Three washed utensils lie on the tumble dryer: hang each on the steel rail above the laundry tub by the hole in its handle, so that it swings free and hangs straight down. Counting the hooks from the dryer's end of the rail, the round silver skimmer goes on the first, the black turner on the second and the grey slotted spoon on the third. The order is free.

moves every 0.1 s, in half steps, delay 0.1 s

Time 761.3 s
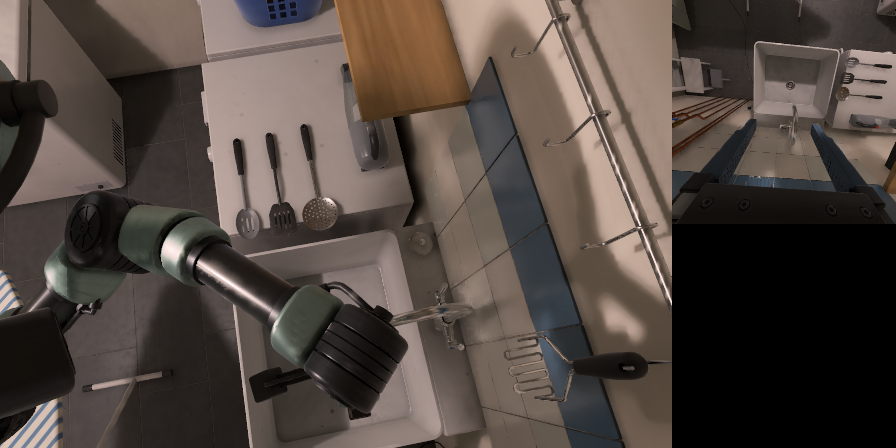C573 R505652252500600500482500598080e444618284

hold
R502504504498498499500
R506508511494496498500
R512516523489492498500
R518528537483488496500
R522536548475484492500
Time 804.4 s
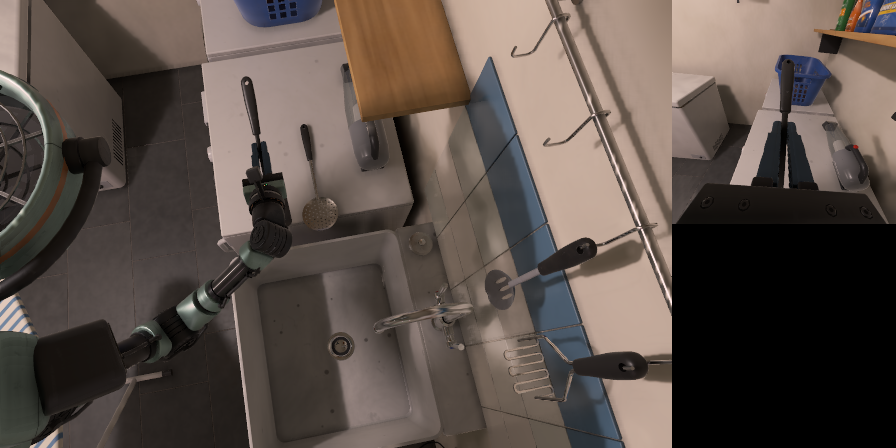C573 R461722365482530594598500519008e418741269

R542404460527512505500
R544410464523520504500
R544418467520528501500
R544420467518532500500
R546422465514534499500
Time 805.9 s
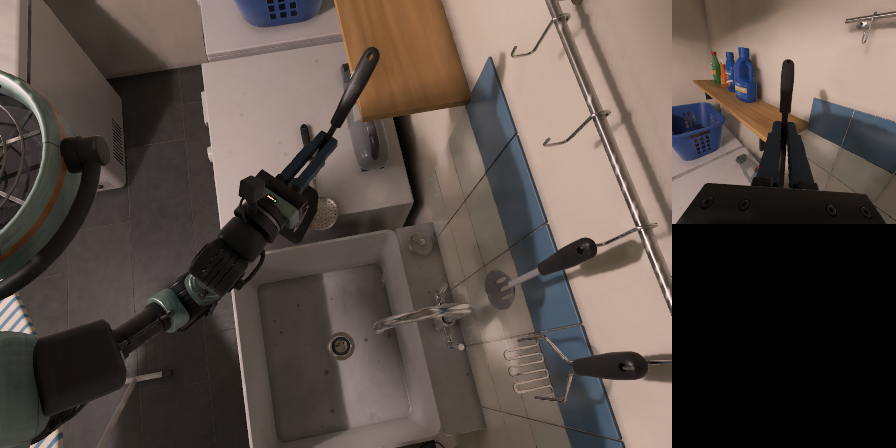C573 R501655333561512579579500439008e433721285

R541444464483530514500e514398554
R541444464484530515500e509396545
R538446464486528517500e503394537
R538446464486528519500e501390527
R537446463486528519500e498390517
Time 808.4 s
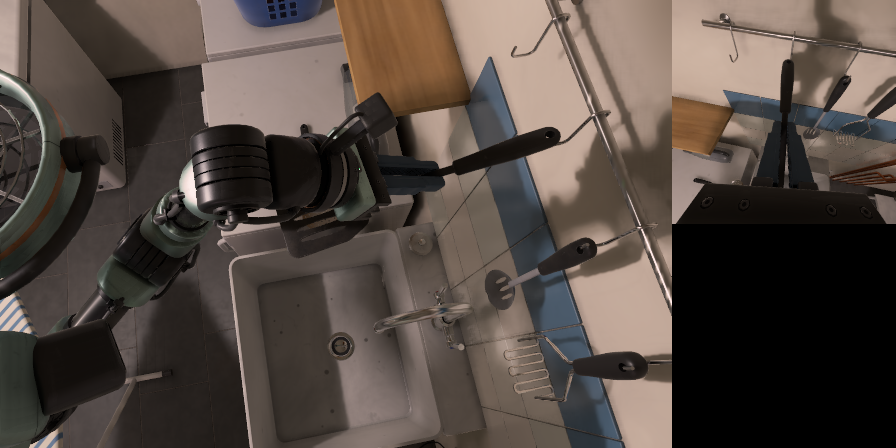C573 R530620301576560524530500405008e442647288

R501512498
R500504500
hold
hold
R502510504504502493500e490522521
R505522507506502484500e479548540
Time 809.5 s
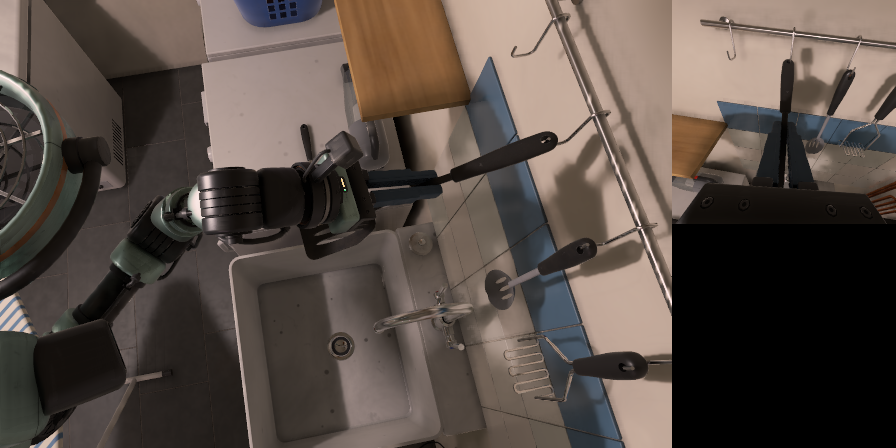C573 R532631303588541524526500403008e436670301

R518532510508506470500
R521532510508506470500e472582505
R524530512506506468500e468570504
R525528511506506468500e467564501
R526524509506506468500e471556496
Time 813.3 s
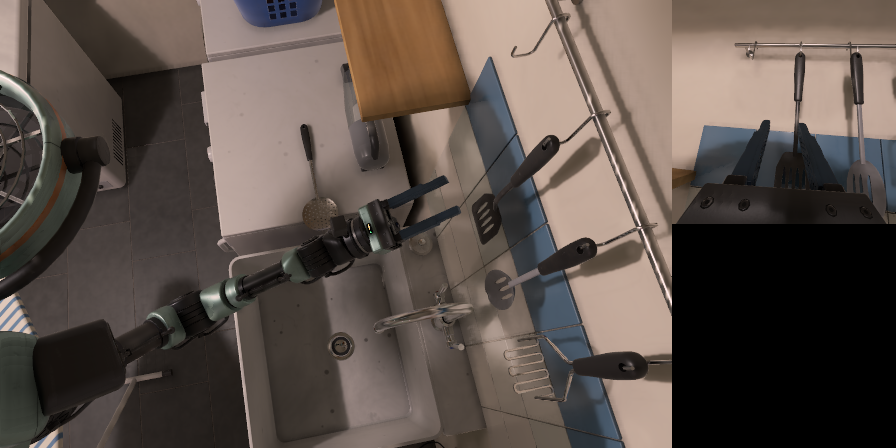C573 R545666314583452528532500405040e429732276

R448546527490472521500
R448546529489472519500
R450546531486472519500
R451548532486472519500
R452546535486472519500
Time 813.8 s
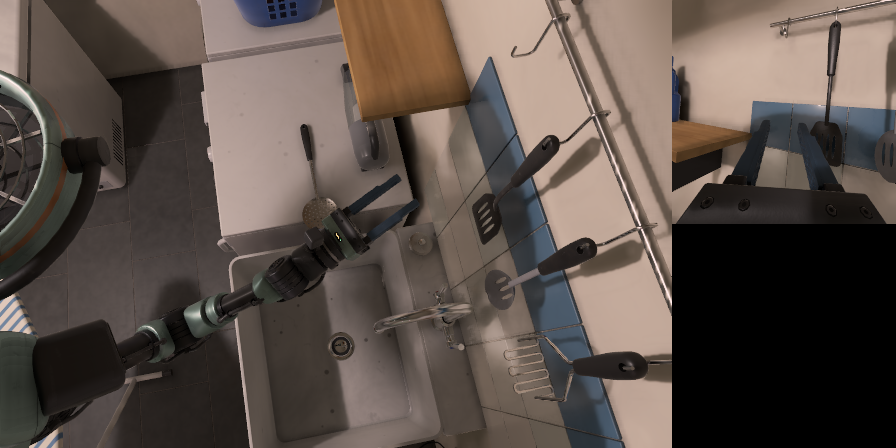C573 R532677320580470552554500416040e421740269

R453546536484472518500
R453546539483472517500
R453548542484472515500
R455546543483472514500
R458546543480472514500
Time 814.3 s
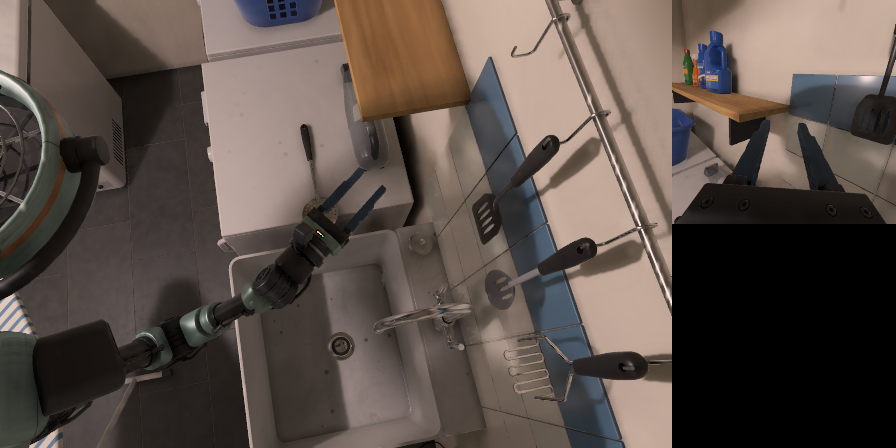C573 R518690331567493574574500433040e419742265

R459546544480472514500
R458548546480472511500
R460548547478472510500
R462546547478472510500
R464546548478472510500
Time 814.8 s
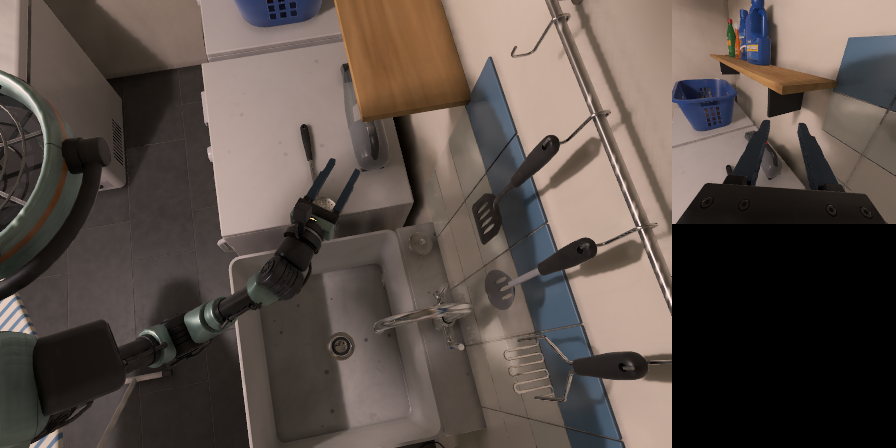C573 R505705344542517589591500458040e423739267

R465546547478472507500
R467546548476472506500
R468546546475472505500
R470546548476472503500
R472546547476472503500
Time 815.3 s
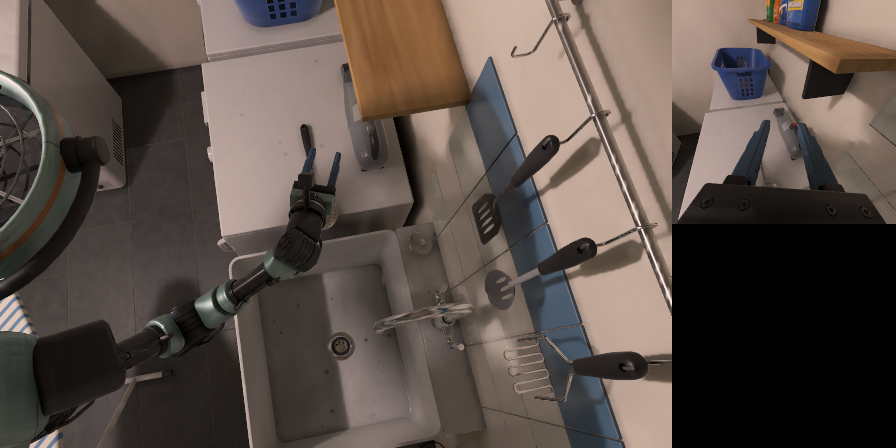C573 R497716356518537591598500481040e429733272

R472546547476474500500
R475546547477474499500
R475546550480474499500
R477546551483476498500
R481540547487484500500
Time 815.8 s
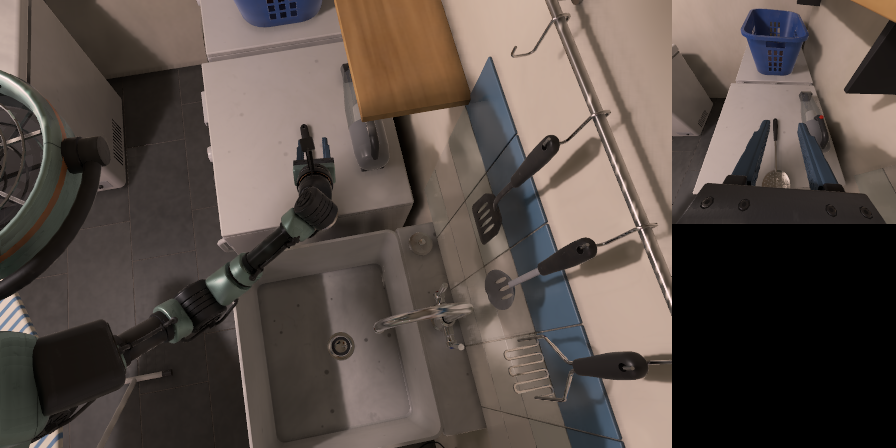C573 R488730371492558581600500510040e436722280

R488530535494492500500
R493516520
hold
hold
hold
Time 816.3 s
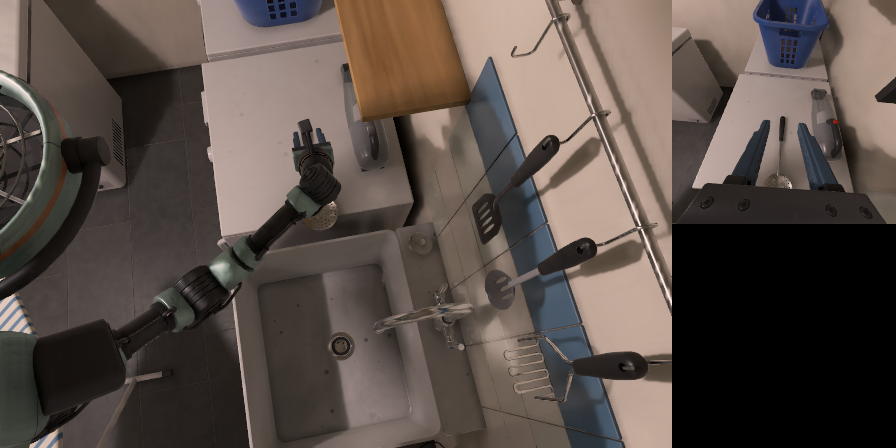C573 R485737379486563576598500518040e438716284

R502504501
R502512501e501512498
R500520500e501524498
R501528498e500532500
R500534500e500536500
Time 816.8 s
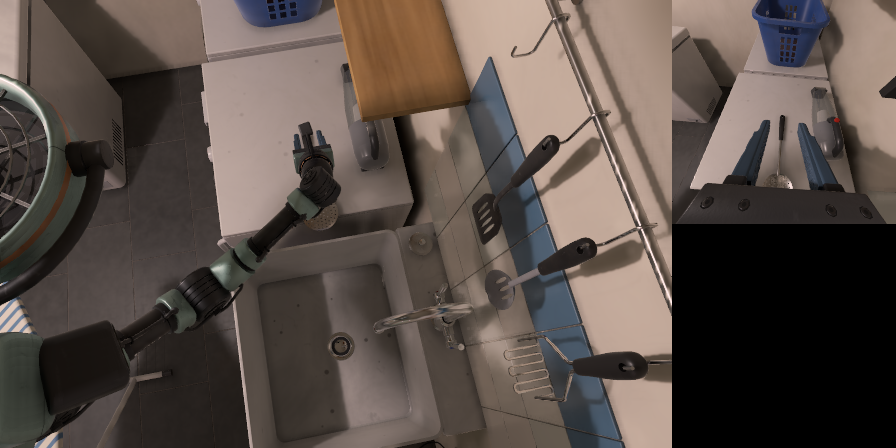C573 R486740379486563577598500518040e438719284

R499542502e498542499
R500550500e498546499
R500554500e498548499
R500550500e498546499
R500546500e498544499
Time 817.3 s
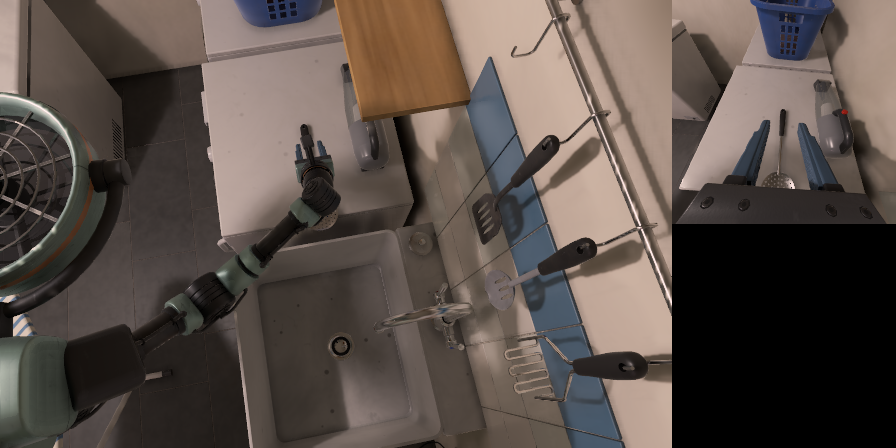C573 R485754379486563577598500518040e438730284

R500540500e500542500
R500542500e500542500
R500540500e500542500
R500542500e500542500
R500542500e500542500
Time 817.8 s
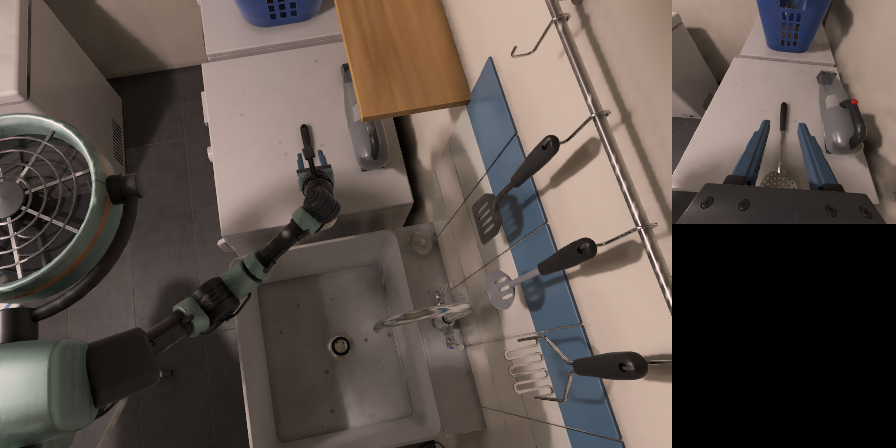C573 R485766379486563577598500518040e438742284

R500540500e500542500
R500540500e500542500
R500542500e500542500
R500540500e500542500
R500544500e500542500
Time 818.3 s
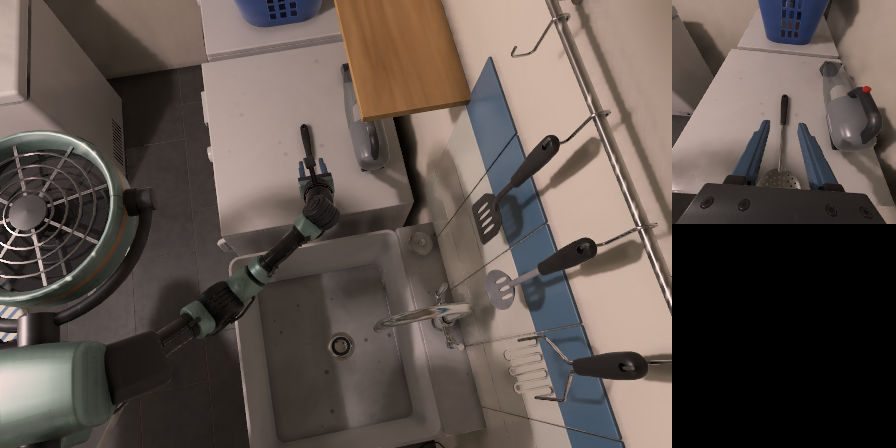C573 R485776379486563577598500518040e438754284

R500540500e500542500
R500542500e500542500
R500540500e500542500
R500542500e500542500
R500542500e500542500
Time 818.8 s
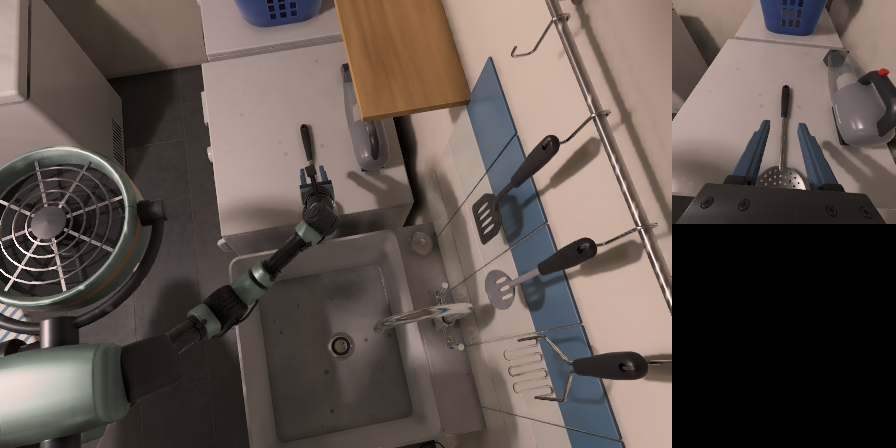C573 R485789379486563577598500518040e438766284

R500542500e500542500
R500542500e500542500
R500540500e500542500
R500536500e500540500
R500528500e502536501
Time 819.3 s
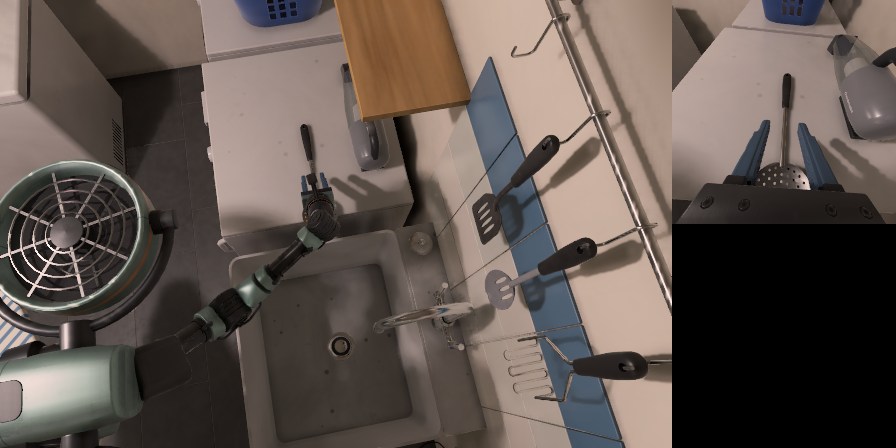C573 R485801379486563577598500518040e438778284

R500520500e502526501
R500512500
hold
hold
hold
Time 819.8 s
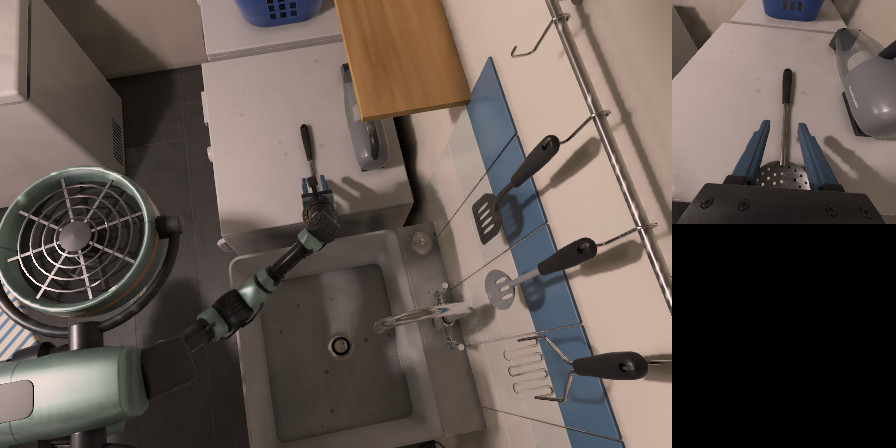C573 R485804379486563577598500518040e438783284

hold
hold
R498516514
R496534529
R494542537500500497500
R494542537
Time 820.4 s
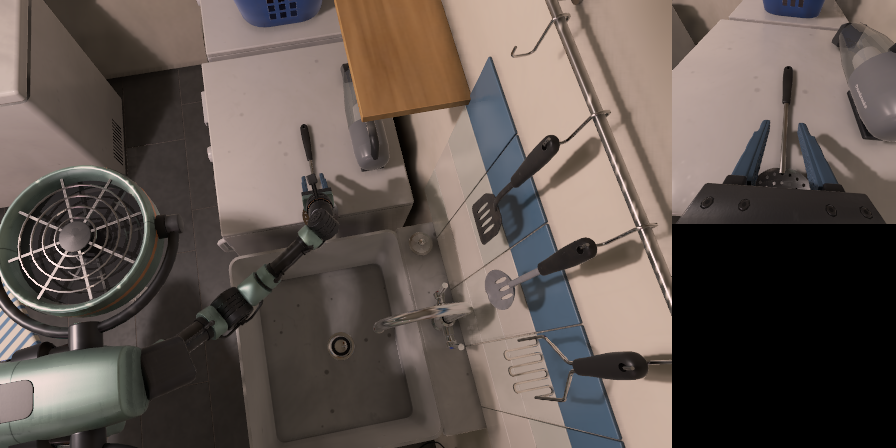C573 R485809384486563576598500518040e438782285

R496534526
R500522513500500500500
R500514506
R500512503
R500508503
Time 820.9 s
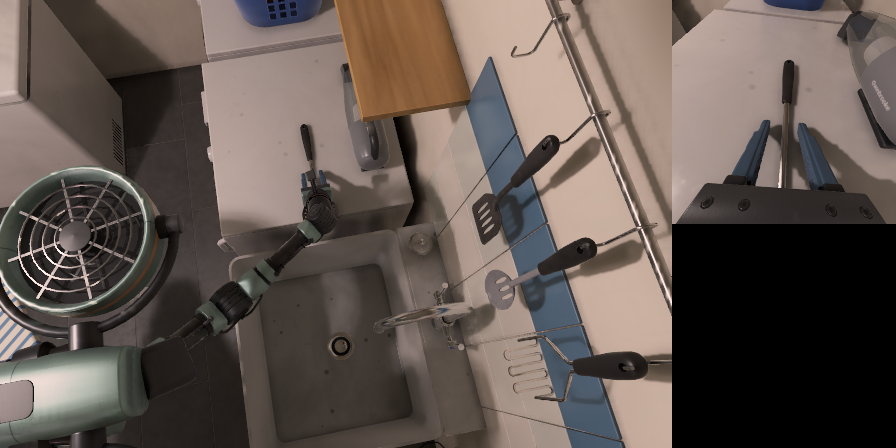C573 R484816389486563576598500518040e438778288

hold
R500502500
R500502500500500500460
hold
hold
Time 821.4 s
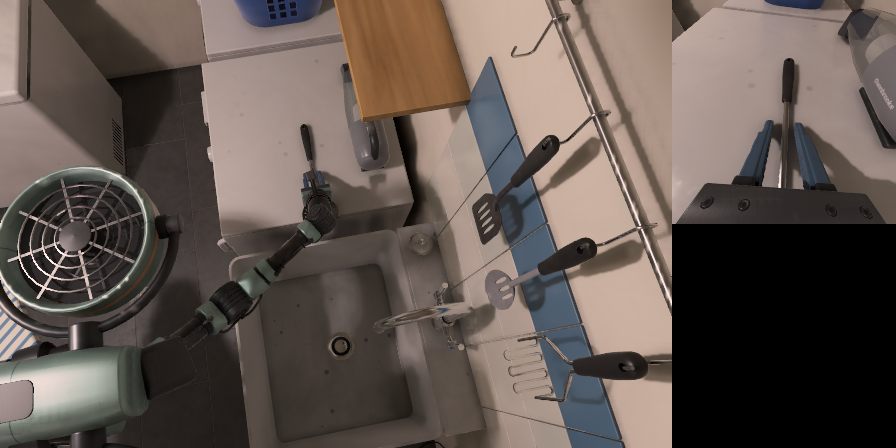C573 R484817389486563576598499518031e438778288

hold
hold
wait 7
R501496498
R501480493
R502462486
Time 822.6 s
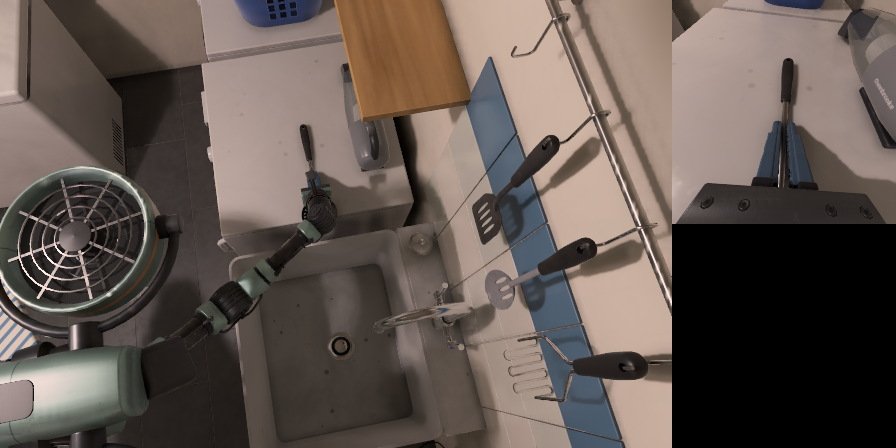C573 R484817389486563576598499518008e438778288

R502454483
R503458484
R502474491
hold
hold
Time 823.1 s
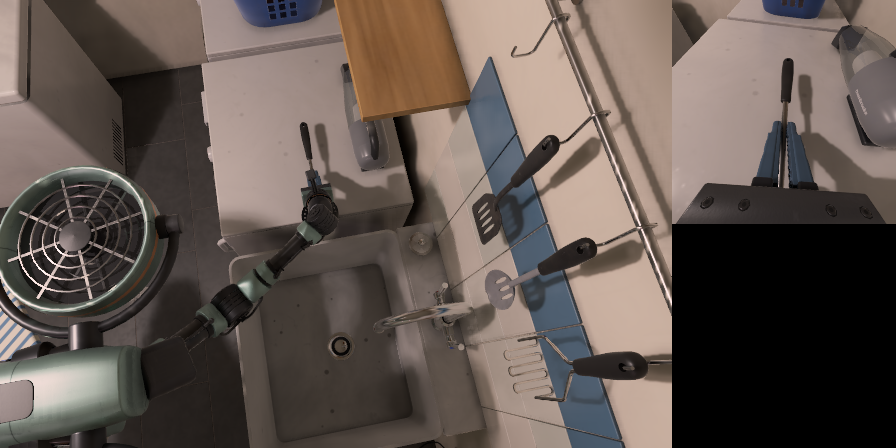C573 R485807385487563576598499518008e438780287

hold
R500496500
R500492500e501494498
R500484500e501484498
R500474500e500474500
R500466500e500468500
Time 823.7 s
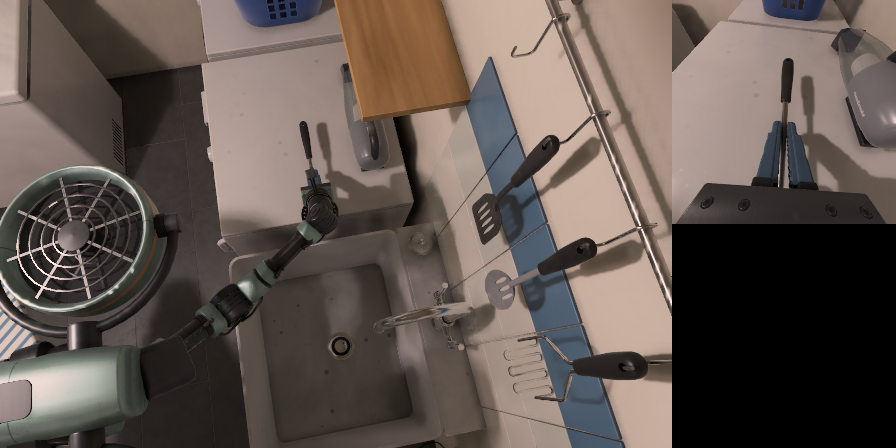C573 R485805385486563576598499518008e438778287

R500460500e500464500
R500454500e500460500
R500452500e500458500
R498454499e500458500
R498456499e500458500
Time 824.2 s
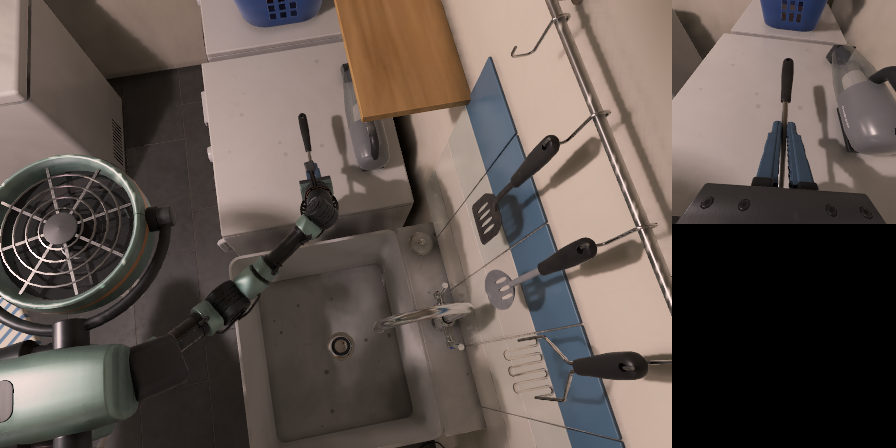C573 R485794385486563576598499518008e439768287

R500460500e500458500
R500460500e500460500
R500462500e500462500
R500462500e500462500
R500464500e500462500
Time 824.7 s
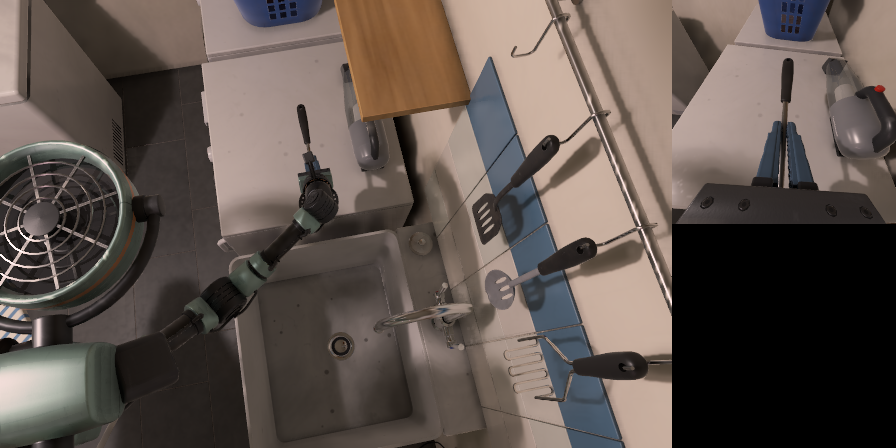C573 R485783385486563576598499518008e439756287

R500460500e500460500
R500460500e500460500
R500458500e500460500
R500460500e500460500
R500460500e500460500
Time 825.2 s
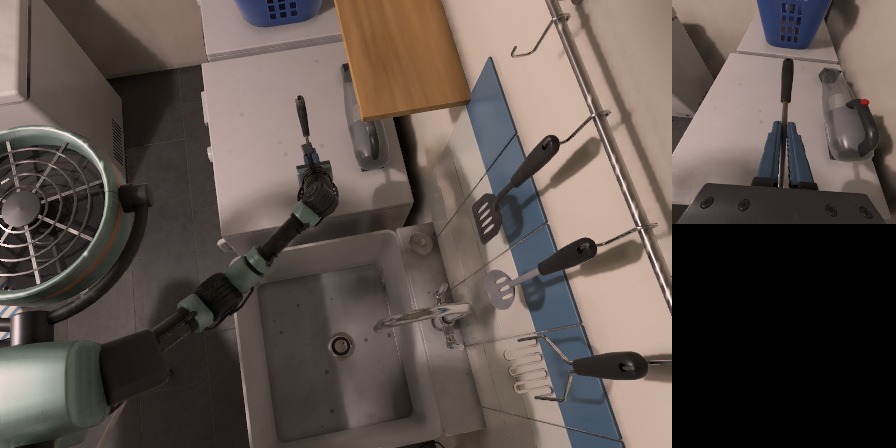C573 R485771385486563576598499518008e439745287

R500460500e500460500
R500460500e500462500
R498462499e500464500
R498460499e500462500
R500460500e500460500
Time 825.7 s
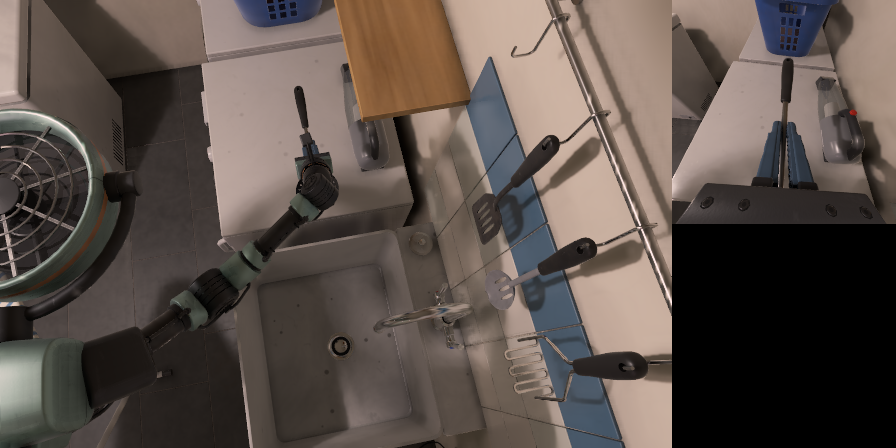C573 R485760385486563576598499518008e439734287

R500460500e500460500
R500458500e500460500
R500460500e500460500
R500460500e500460500
R500460500e500460500
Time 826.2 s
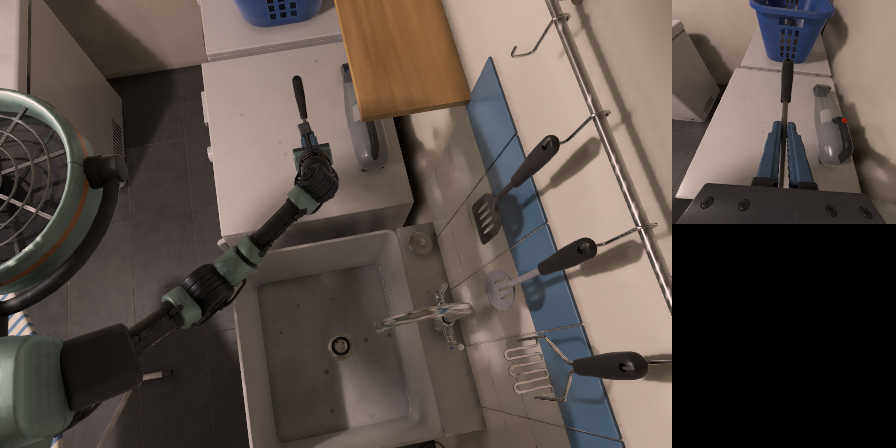C573 R485750385486563576598499518008e438723287

R500460500e500460500
R500462500e500462500
R500468500e498464499
R500474500e498466499
R500484500e498478499
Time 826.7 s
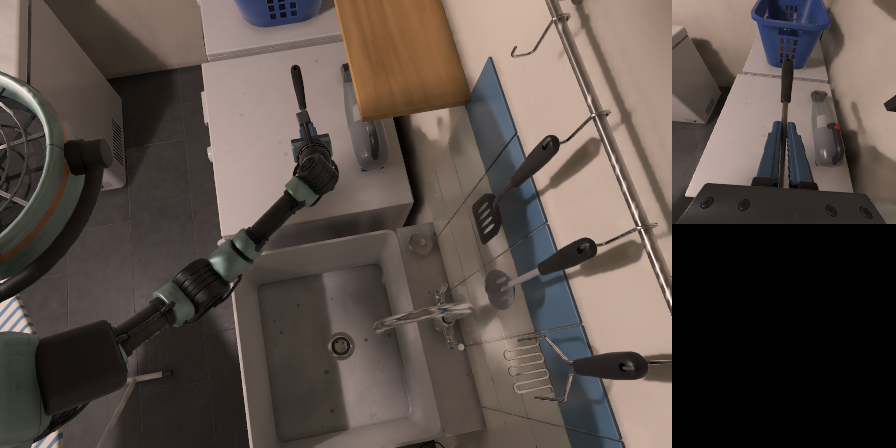C573 R485739385486563576598499518008e438712287

R500492500
hold
hold
hold
hold
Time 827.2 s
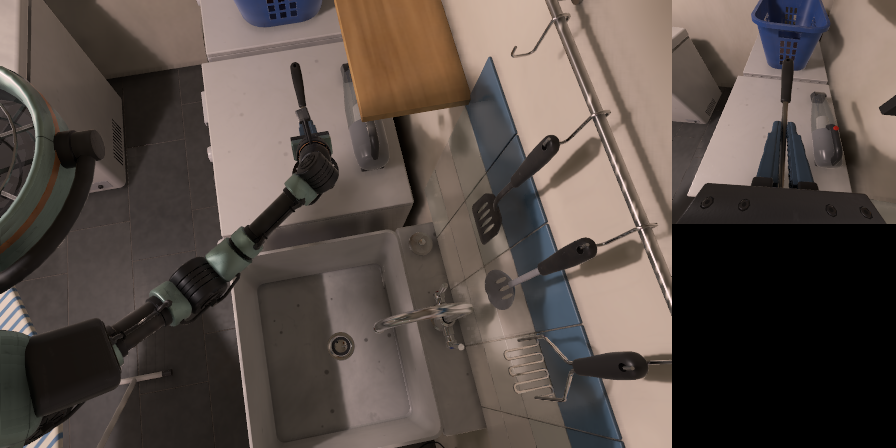C573 R485737385486563576598499518008e438710287

R498480490
R495460478502500501500
R492440467
R491422458502502501500
R492410454502510501500
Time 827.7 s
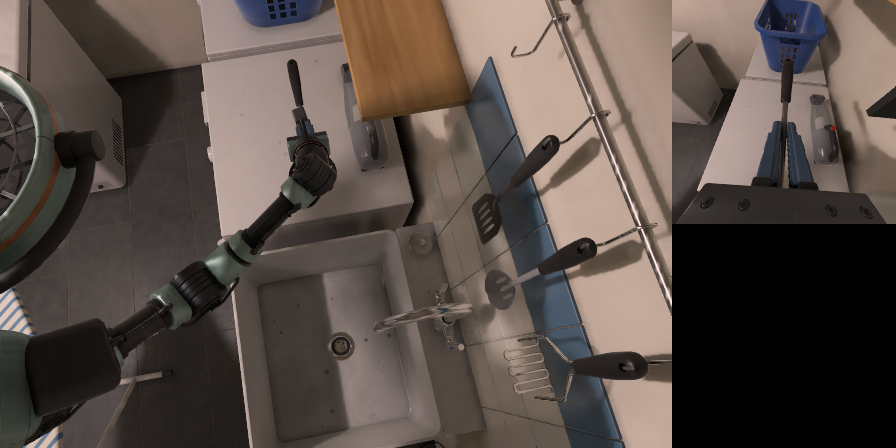C573 R483727380486563577598500518008e438712285

R495404454503518503500
R498404456504528501500
R502402457503534500500
R508400460503536500500
R516398463504536501500
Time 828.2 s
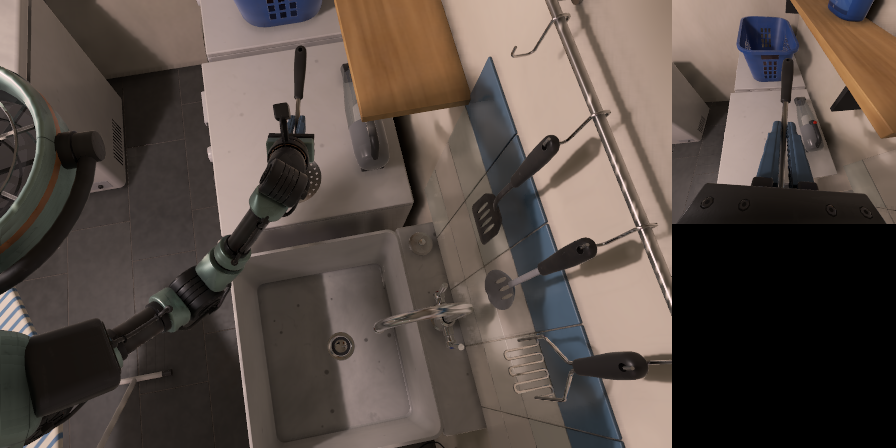C573 R483700367505561579600500494008e436715284

R527400465504536501500
R537402466503536500500
R541404464504536498500
R543406466504536498500
R544406464504536498500e510436525
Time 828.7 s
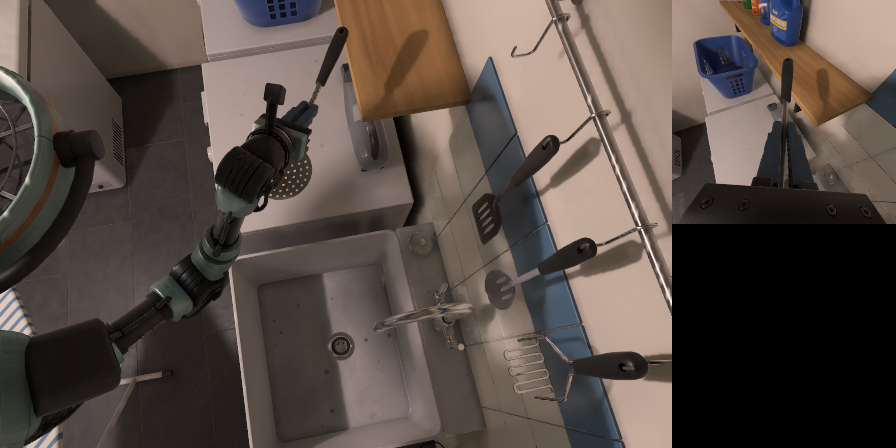C573 R492673358532558575592500460008e440704289

R545406463503536497500e496430536
R544406461503538497500e483426541
R542406460503538497500e480420538
R542408460504536495500e481418531
R544408458504536495500e477414527
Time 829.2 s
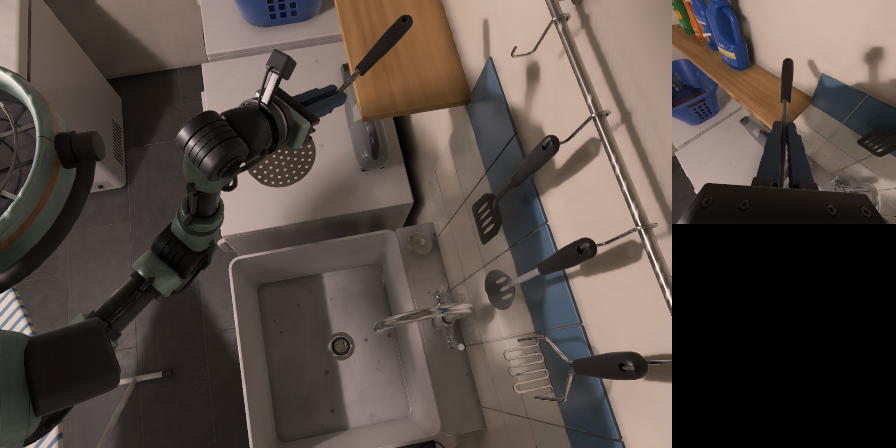C573 R503650348555555562575500433008e439684298

R542408457503538497500
R541408456501536496500e479408509
R539410457501532496500e468406507
R531418464501526496500e473408498
R525438471501516496500e481432492
